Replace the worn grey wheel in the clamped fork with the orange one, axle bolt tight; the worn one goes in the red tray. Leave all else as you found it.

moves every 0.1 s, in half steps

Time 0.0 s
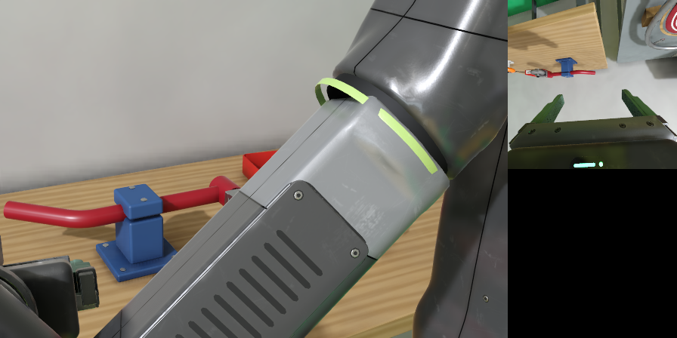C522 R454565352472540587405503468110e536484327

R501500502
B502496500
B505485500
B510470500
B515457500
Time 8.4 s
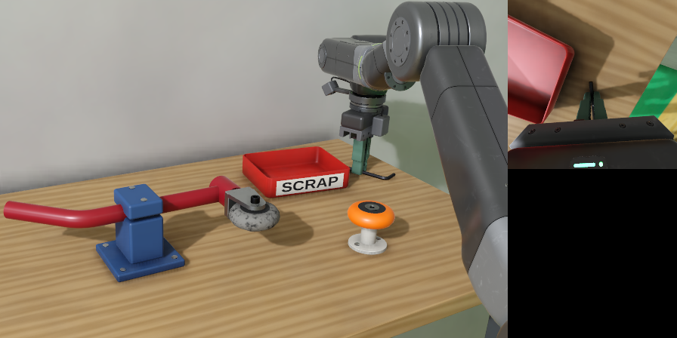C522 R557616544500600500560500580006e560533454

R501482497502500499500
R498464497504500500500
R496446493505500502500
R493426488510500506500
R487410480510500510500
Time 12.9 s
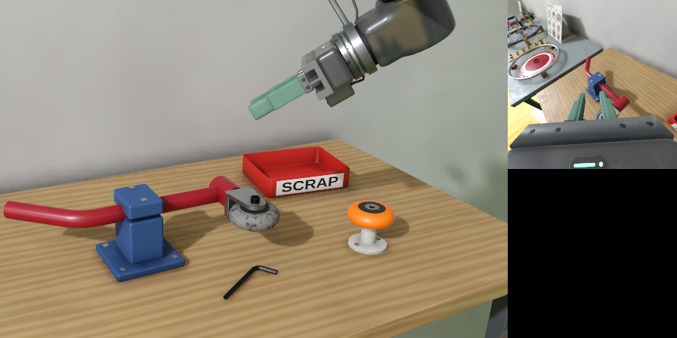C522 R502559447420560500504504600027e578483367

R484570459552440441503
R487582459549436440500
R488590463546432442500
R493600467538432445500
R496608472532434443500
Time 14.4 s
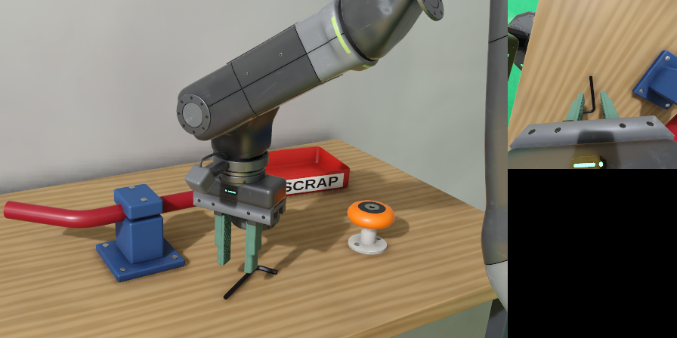C522 R499607434500600500411500545030e548489384

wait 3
R503500501
R504500503
hold
R503500501
hold
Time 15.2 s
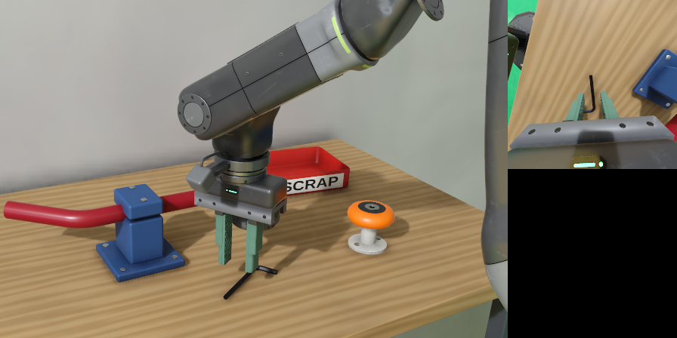C522 R500607435500600500411500545030e549489384

hold
R502504499
R502512499
R502522499
R501528497500498500500
R501528497
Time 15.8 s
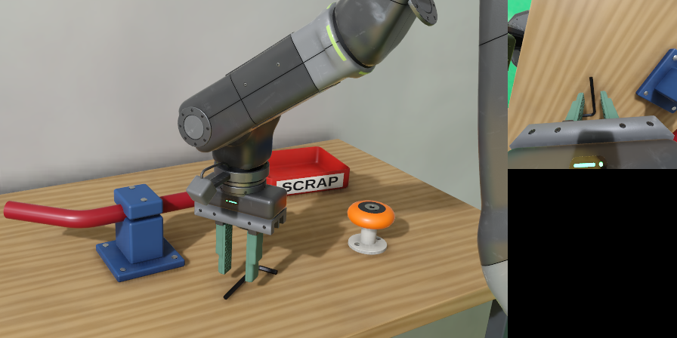C522 R500612435500600500411500545030e546490385

R502524499
R502516499
R500510500
hold
hold
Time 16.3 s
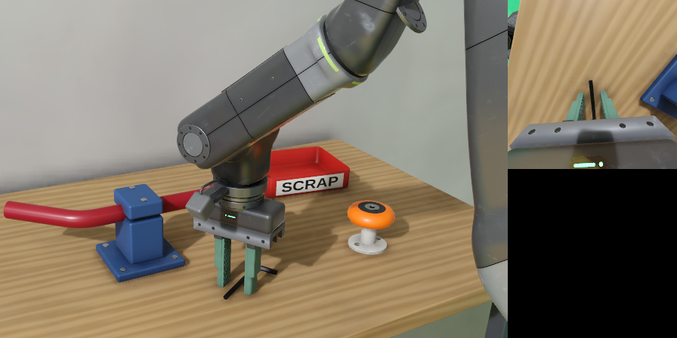C522 R499616435500600500410500545030e543491387

R503500501500500500470
hold
hold
R502500499
hold
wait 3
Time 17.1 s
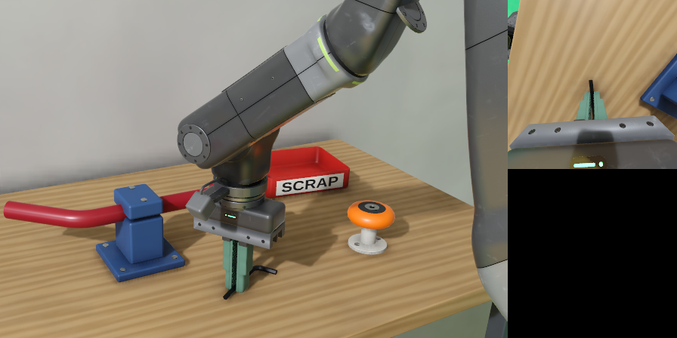C522 R499616435500600500410500545006e543491387

R500494496
R497488490
R493478479
R486468467
R480460461501500502500
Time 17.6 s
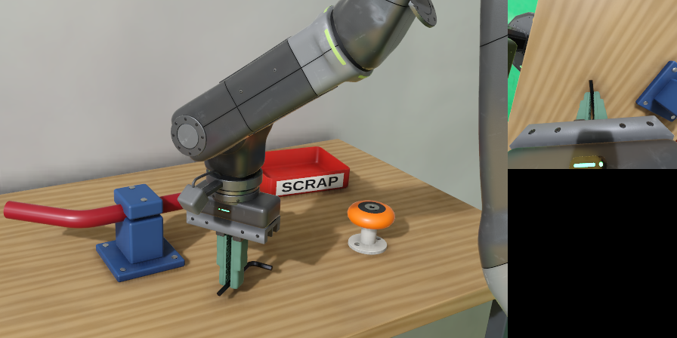C522 R497611429500600500411500545006e546490383

R480452461503500505500
R484438472506500515500
R489424485511500524500
R493420499518500536500
R492424507522502547500
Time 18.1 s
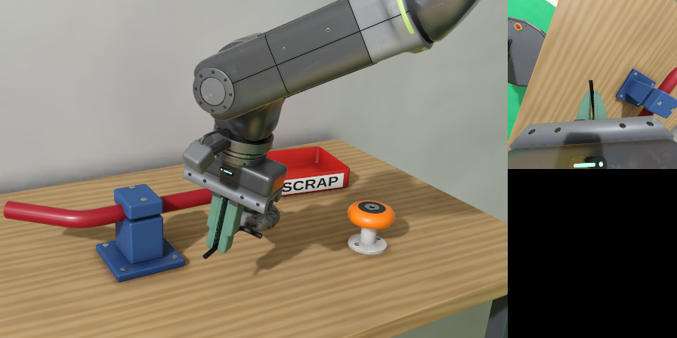C522 R493593425479597511413476543006e562484372

R495432512526504554500
R497442515528504558500
R498452517528504555500
R500458516526506552500
R500464516526504550500
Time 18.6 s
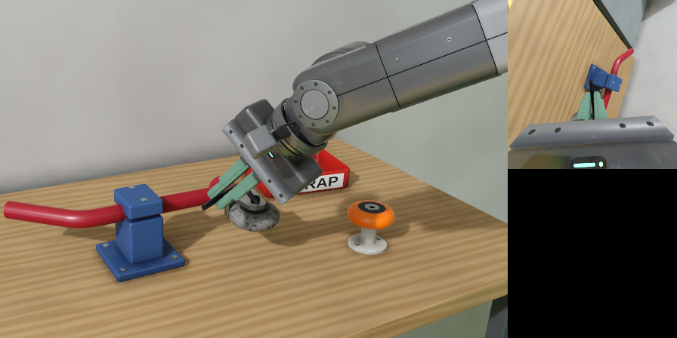C522 R492579429437570533439429535006e584483361

R501470518525504545500
R504474520523506542500
R505478518522504540500
R507480517523502537500
R507484517525502536500
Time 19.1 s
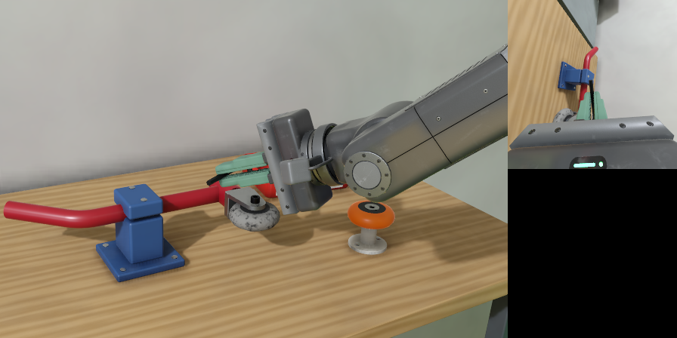C522 R494573433419534547471406518006e583483362

R508490518527500536500
R508496518526498534500
R510506517521496529500
R511516515515498526500
R509526511509498520500
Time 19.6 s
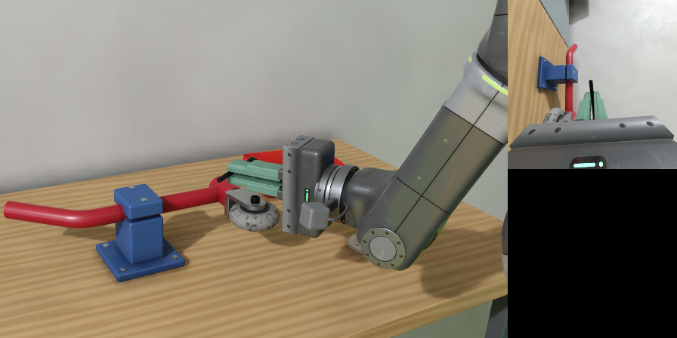C522 R496575437413503549497400501006e560485378

R504530507504500511500
R503524505500500504500
R501512502
R502504499
hold
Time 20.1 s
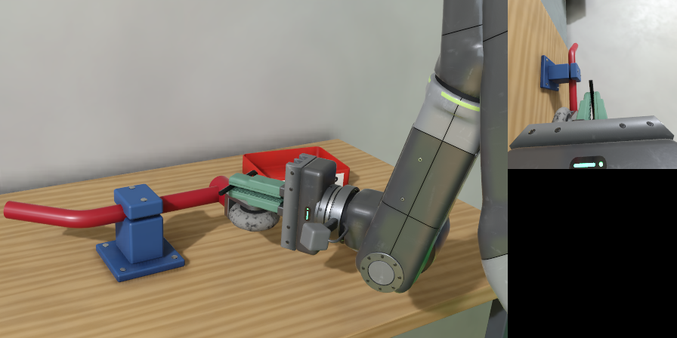C522 R497579438413500549500400500006e549490388

R500500500
hold
hold
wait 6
R503504501
R503510501498500501500
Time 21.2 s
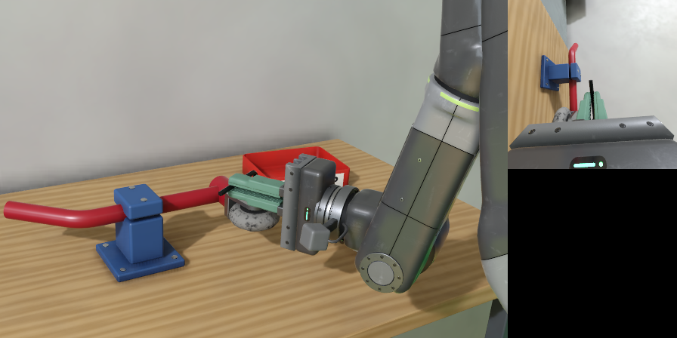C522 R497580438413500549500400500006e548490389

R503508501
hold
hold
R502504499
R502510499
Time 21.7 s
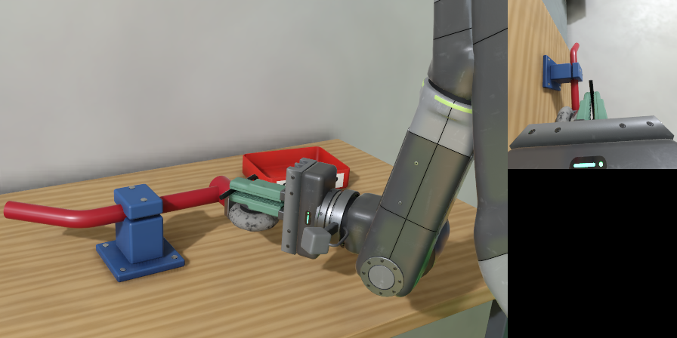C522 R497581438413500549500400501006e547491390

hold
R501506502
hold
hold
hold
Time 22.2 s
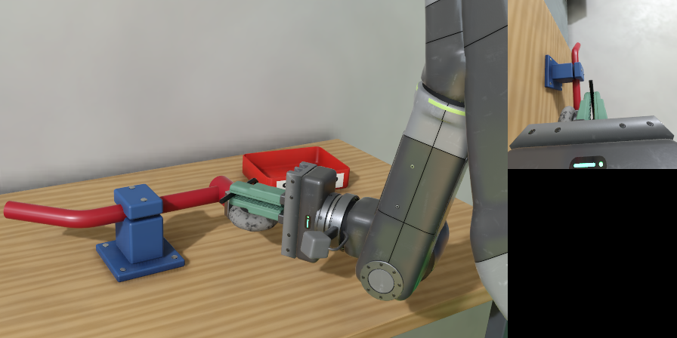C522 R497582439413500549500400501006e545492392

R502500499500498500500
R505500497500492500500
R507500496500484500500
R511498496500480500500
R513500495500476500500
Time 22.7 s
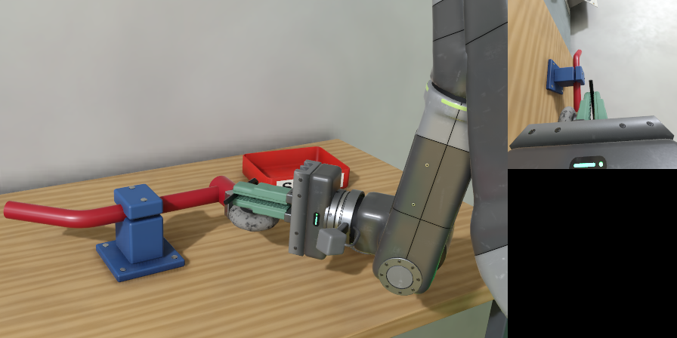C522 R498582438408500538500400501006e548492397

R515500494500474500500
R517500493500474500500
R518500495500476500500
R518500495502476499500
R518500495502474499500
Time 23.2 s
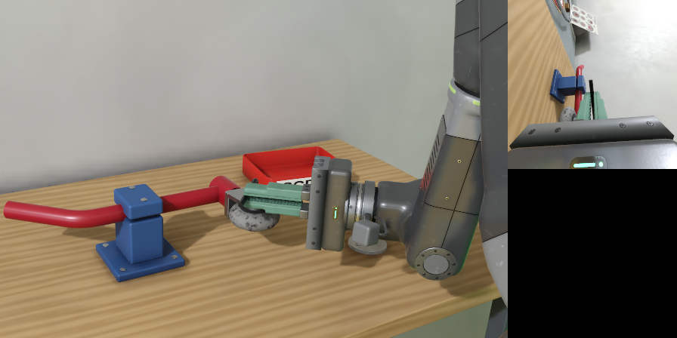C522 R501582437401500515500400501006e558494407

R519500496500474500500
R519500496500476500500
R517500497500476500500
R518498499500476500500
R518500499500476500500
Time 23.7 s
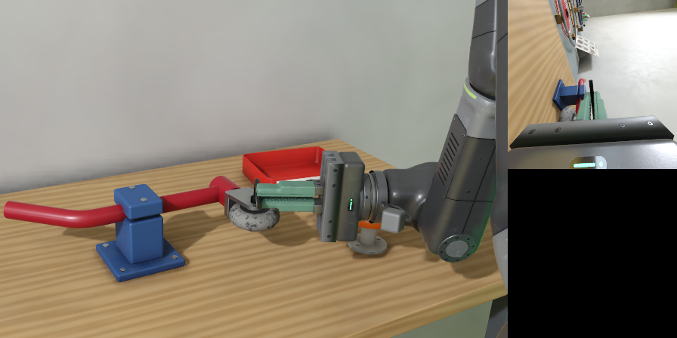C522 R505582436400500491500400501006e567496415

R516500500500476500500
R513500499502478499500
R512500500501482497500
R509500500499488498500
R504500500500492500500
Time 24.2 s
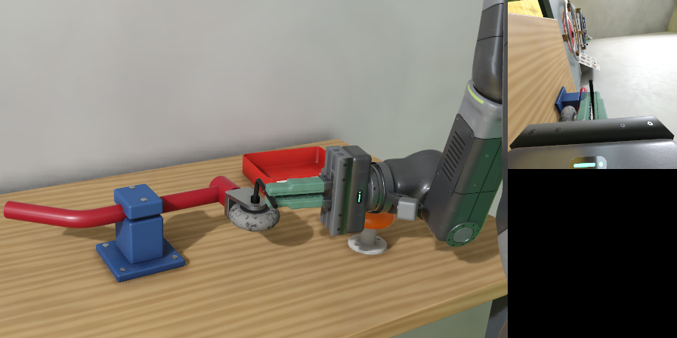C522 R508582437403500475500400501006e571498419

hold
hold
hold
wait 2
R499496498
R499494498
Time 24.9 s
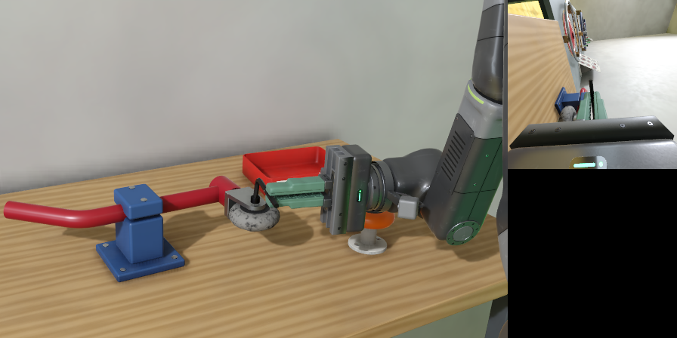C522 R508582437404500473499400501006e571498419

R500488500503500501500
R502482503507502501500
R507480517513510495500
R511480533516522489500
R516486546513536482500
